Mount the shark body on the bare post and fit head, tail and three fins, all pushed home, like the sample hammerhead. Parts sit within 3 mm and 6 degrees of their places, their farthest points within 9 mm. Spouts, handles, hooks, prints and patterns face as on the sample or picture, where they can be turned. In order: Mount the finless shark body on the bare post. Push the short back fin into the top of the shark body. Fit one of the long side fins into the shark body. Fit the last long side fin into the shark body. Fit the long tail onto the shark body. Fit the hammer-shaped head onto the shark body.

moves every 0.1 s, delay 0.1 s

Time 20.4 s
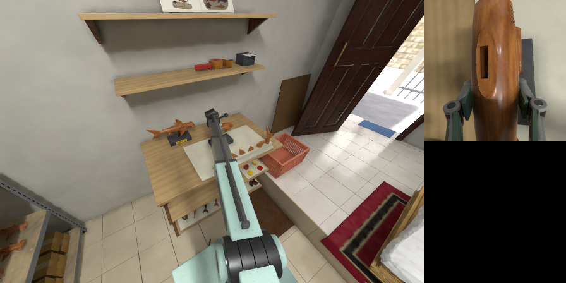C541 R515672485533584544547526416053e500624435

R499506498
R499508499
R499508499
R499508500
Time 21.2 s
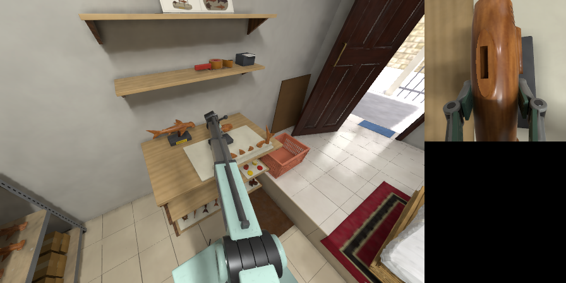C541 R515676485534583545547526416053e499628435

R499516500
R499516500
R499515500
R499512499
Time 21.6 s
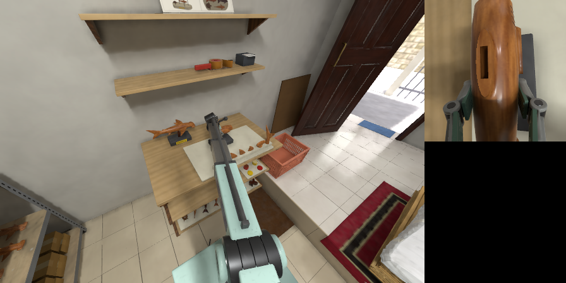C541 R515679485533583545547526416053e499631435

hold
R499505499
R499502499
R499500499
R499499499
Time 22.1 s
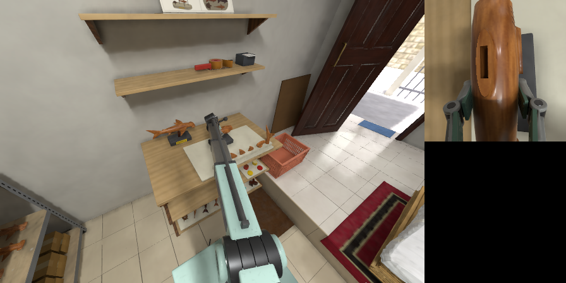C541 R515679485533583545547526416053e499631435

R499498499
hold
hold
R499500499500500500521
hold
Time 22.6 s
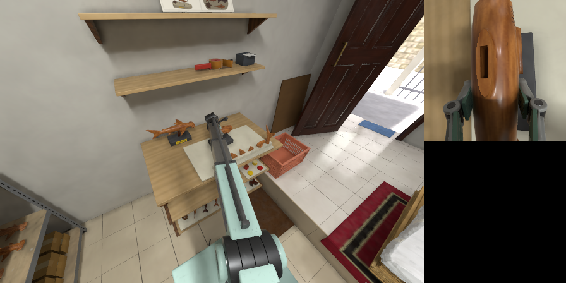C541 R515679484533584544547526416053e500631435

hold
hold
R500500500
R499498499
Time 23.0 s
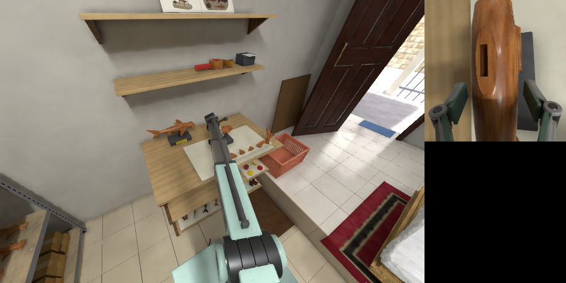C541 R515679484533584544547526416074e500631435

R496491495
R494482490
R495470481499500500500
R501462474498500498500
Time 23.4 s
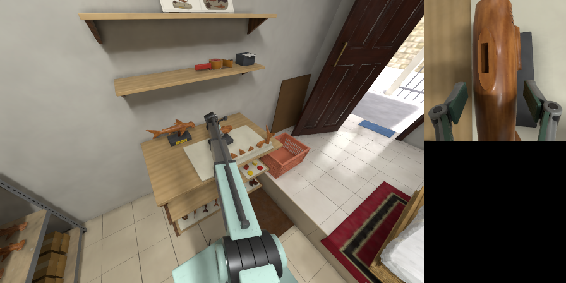C541 R514677483533584544547526416074e499628433

R519468470497500497500
R539482468496500495462
R554499470496500495500
R559511473496500495500
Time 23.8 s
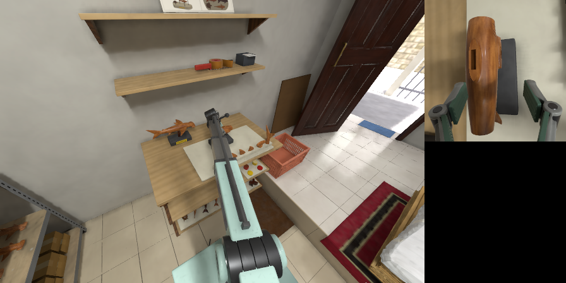C541 R519666474535584541548522415074e502619425

R560520475496501494500
R559526477495501494500
R558529477495501494500
R556530477495501495500
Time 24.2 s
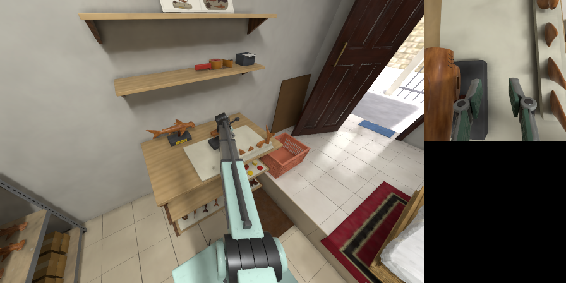C541 R539671464541583537549514414036e517624418

R557529477495501495500
R556528478495500495500
R552527482495500495500
R544526487496500495500
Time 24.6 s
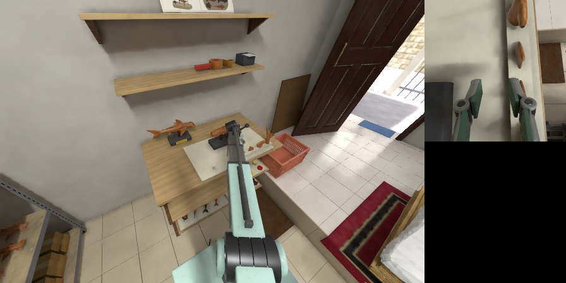C541 R559682457546583532549506413036e531633414

R532522494497501496500
R520517499
R509510501499500499500
hold
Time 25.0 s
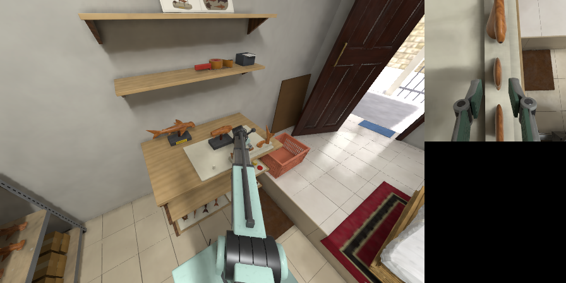C541 R571690453550582528549501413036e540640413

R501501500
hold
hold
R506508502
R511516505
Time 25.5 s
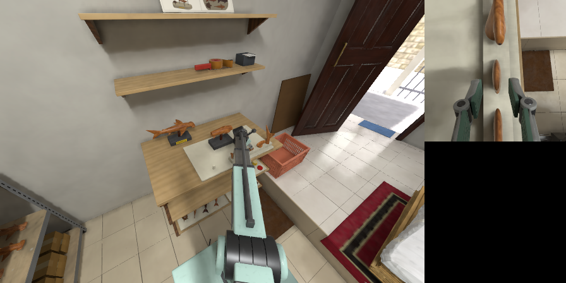C541 R572691454550582528549500413036e541641413

R514522507
R513521507
R510516505
R507512504
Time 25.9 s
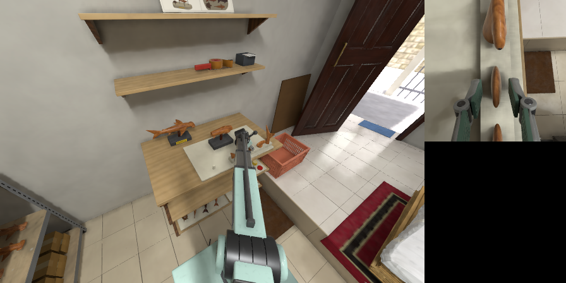C541 R577698456550582528549500413036e544646415

R504507502
R502503501
hold
R501500500500500500464
R500500500
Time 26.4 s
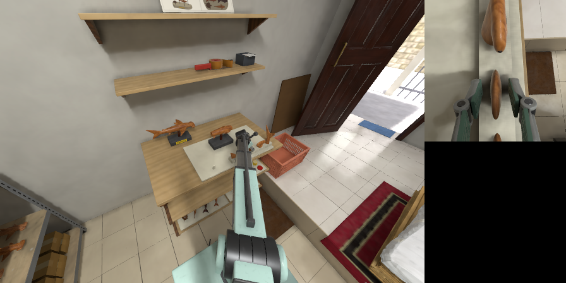C541 R578700456550582528549500413036e546649416

hold
hold
hold
hold
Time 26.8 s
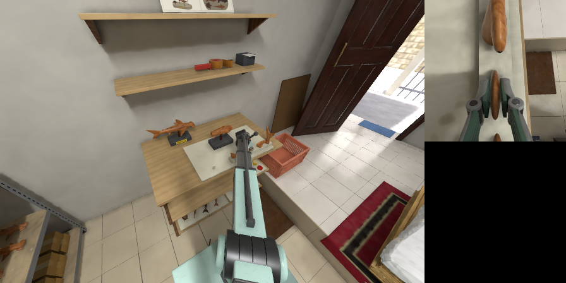C541 R578700456550582528549500413013e546649416

R500499500
R500496500
R500491500
R500485500
R500479500
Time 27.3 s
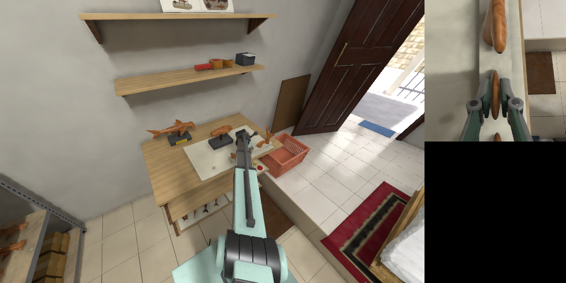C541 R578699456550582528549500413012e546648416

R500475500
R500475500
R500482500
hold
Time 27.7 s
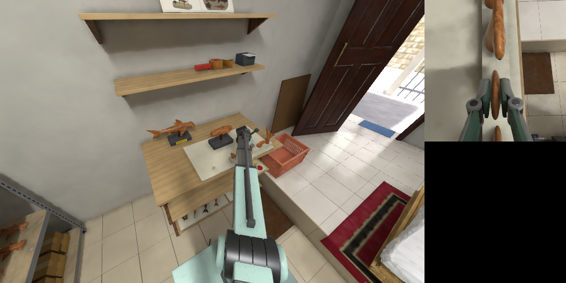C541 R578691456550582528549500413012e546641416

hold
hold
hold
R492494504
R482488510
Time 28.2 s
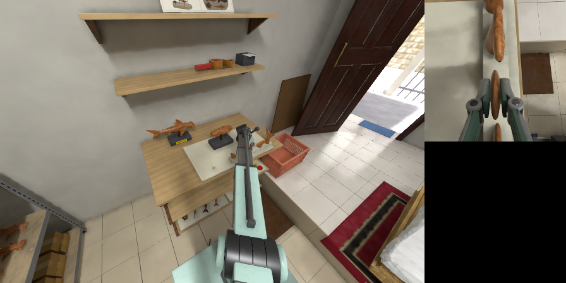C541 R578689457550582528549500413012e546639416

R468479518
R457473524499500500500
R450468528
R447465529
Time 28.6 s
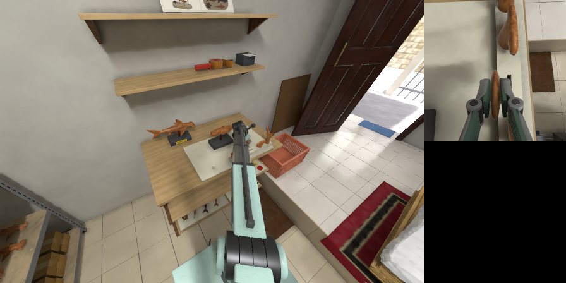C541 R569683461550582528549500413012e538634421

R447463529
R447463528
R447463529
R447465529
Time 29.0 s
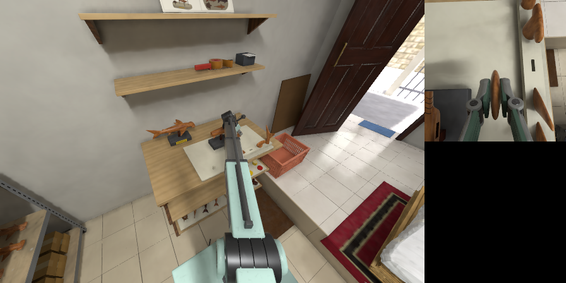C541 R551670472550582527549499413012e523624431

R447467530
R449471529
R455479526
R462488522
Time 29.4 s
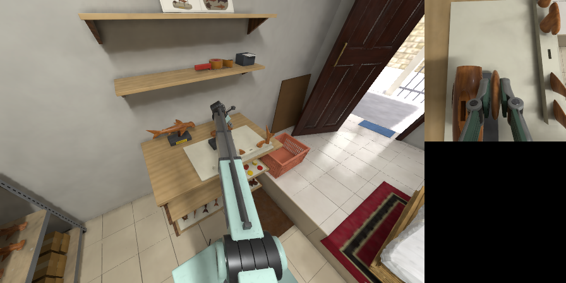C541 R533659482550582527549499413012e507613441

R475498515500500501500
R486505509
hold
R498504501
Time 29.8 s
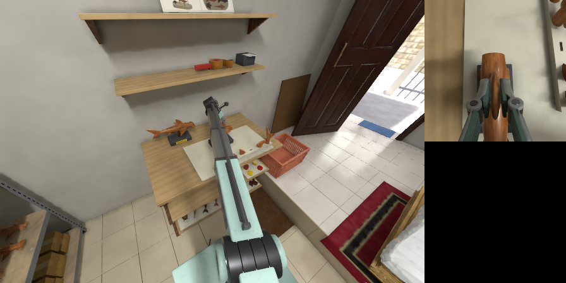C541 R523656488550582527549499413012e498611448

hold
R500501500
hold
hold
R500503500
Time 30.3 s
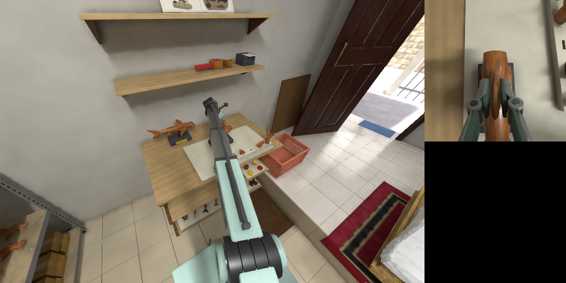C541 R522657488549583527549500413012e497612448

R500506501500500501500
R501508501
R501509501499500501500
R501509500499500501500
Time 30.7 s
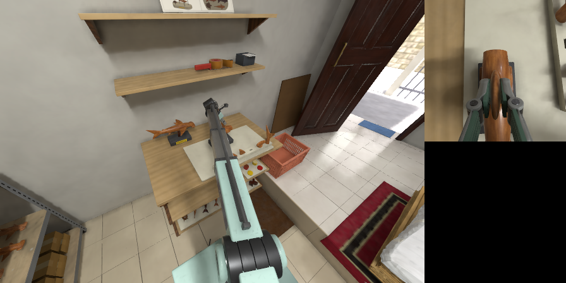C541 R522659488549583527549500413012e498613448

R501510501499500502500
R501512501
R501513501
R500514500
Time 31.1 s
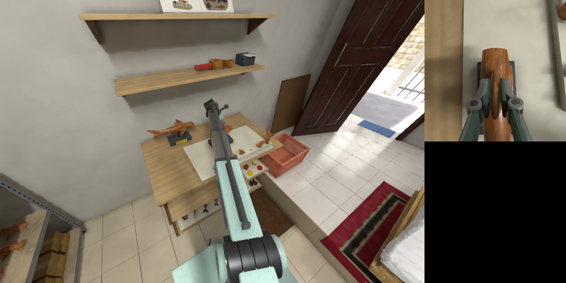C541 R522662489548584527549500413012e499615449

R500514500
R500515500
R500514500
R500512500
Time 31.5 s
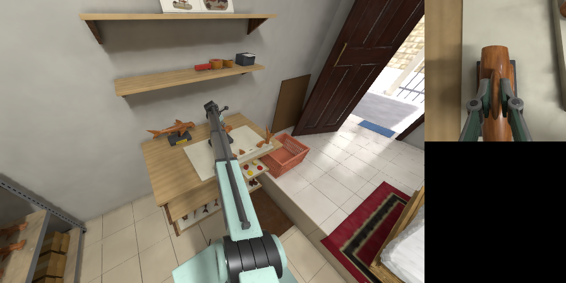C541 R522664489548584527549500413012e499618449

R500511501
R500506501
R500502501
R500499501
R500497501
